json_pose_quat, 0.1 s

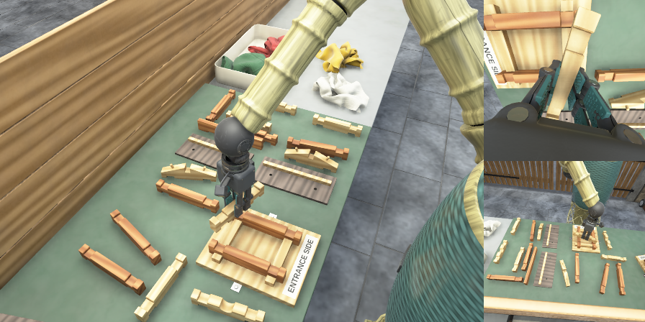R 599 24 133, -1 -1 -100, 99 -14 -1, 23. Base. Camera 231 499 880, 42 -57 -70, -81 -59 -1
{"arm": {"position": [0.599, 0.024, 0.133], "rotation": [0.001, 0.755, 0.656, -0.007], "gripper": 0.023}, "base": [0.000, 0.000, 0.000]}

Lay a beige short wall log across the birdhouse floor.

{"arm": {"position": [0.603, 0.050, 0.116], "rotation": [0.002, 0.682, 0.731, -0.003], "gripper": 0.001}}
